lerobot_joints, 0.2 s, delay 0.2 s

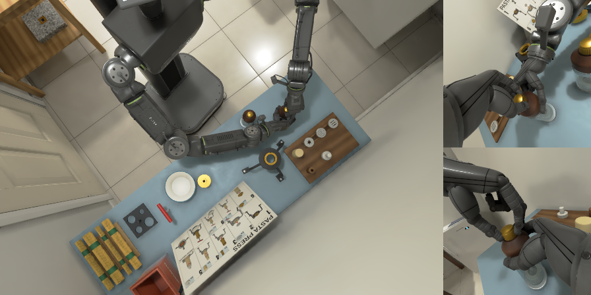R joints 58 15 -78 69 115 -21 16, 561 138 118, -32 85 -42, 94 35 0, 42, tips 14 12 105, 20 66 105, 5 66 105, -8 37 46, -19 35 42. L joints 106 43 -121 100 86 -33 21, 562 131 163, -1 1 -100, -76 65 1, 15, tips 18 -26 104, 18 -54 105, 5 -53 105, -9 -35 47, -18 -35 43. Torso joints 691. Base. Camera 525 -231 1255, -5 7 -100, 75 66 0
{"right_j1.pos": 58.4, "right_j2.pos": 15.1, "right_j3.pos": -78.0, "right_j4.pos": 69.0, "right_j5.pos": 114.8, "right_j6.pos": -20.8, "right_j7.pos": 15.6, "right_grip.pos": 52, "right_thumb_x.pos": 13.9, "right_thumb_y.pos": 11.5, "right_thumb_z.pos": 104.6, "right_index_x.pos": 20.4, "right_index_y.pos": 65.5, "right_index_z.pos": 105.4, "right_middle_x.pos": 5.5, "right_middle_y.pos": 66.4, "right_middle_z.pos": 105.0, "right_ring_x.pos": -8.1, "right_ring_y.pos": 36.6, "right_ring_z.pos": 46.2, "right_little_x.pos": -18.8, "right_little_y.pos": 35.1, "right_little_z.pos": 42.3, "left_j1.pos": 106.4, "left_j2.pos": 42.5, "left_j3.pos": -121.4, "left_j4.pos": 100.0, "left_j5.pos": 85.8, "left_j6.pos": -33.3, "left_j7.pos": 20.6, "left_grip.pos": 18, "left_thumb_x.pos": 17.6, "left_thumb_y.pos": -26.1, "left_thumb_z.pos": 103.7, "left_index_x.pos": 18.3, "left_index_y.pos": -53.6, "left_index_z.pos": 104.8, "left_middle_x.pos": 4.6, "left_middle_y.pos": -53.2, "left_middle_z.pos": 104.8, "left_ring_x.pos": -8.7, "left_ring_y.pos": -35.0, "left_ring_z.pos": 47.1, "left_little_x.pos": -18.3, "left_little_y.pos": -35.1, "left_little_z.pos": 42.7, "t1.pos": 691.4, "forward.pos": 0.0, "left.pos": 0.0, "turn_left.pos": 0.0}

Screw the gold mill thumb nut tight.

{"right_j1.pos": 57.9, "right_j2.pos": 14.8, "right_j3.pos": -77.4, "right_j4.pos": 68.6, "right_j5.pos": 115.2, "right_j6.pos": -21.4, "right_j7.pos": 14.7, "right_grip.pos": 33, "right_thumb_x.pos": 10.0, "right_thumb_y.pos": 25.7, "right_thumb_z.pos": 102.5, "right_index_x.pos": 19.8, "right_index_y.pos": 61.1, "right_index_z.pos": 105.0, "right_middle_x.pos": 4.3, "right_middle_y.pos": 60.9, "right_middle_z.pos": 104.2, "right_ring_x.pos": -8.2, "right_ring_y.pos": 36.7, "right_ring_z.pos": 46.5, "right_little_x.pos": -18.5, "right_little_y.pos": 35.1, "right_little_z.pos": 42.3, "left_j1.pos": 102.1, "left_j2.pos": 43.5, "left_j3.pos": -116.0, "left_j4.pos": 95.2, "left_j5.pos": 103.1, "left_j6.pos": -35.3, "left_j7.pos": -9.1, "left_grip.pos": 0, "left_thumb_x.pos": 9.8, "left_thumb_y.pos": -53.5, "left_thumb_z.pos": 91.3, "left_index_x.pos": 17.4, "left_index_y.pos": -39.1, "left_index_z.pos": 99.3, "left_middle_x.pos": 4.6, "left_middle_y.pos": -38.7, "left_middle_z.pos": 97.8, "left_ring_x.pos": -8.9, "left_ring_y.pos": -35.2, "left_ring_z.pos": 46.9, "left_little_x.pos": -17.7, "left_little_y.pos": -34.3, "left_little_z.pos": 43.4, "t1.pos": 691.0, "forward.pos": 0.0, "left.pos": 0.0, "turn_left.pos": 0.0}
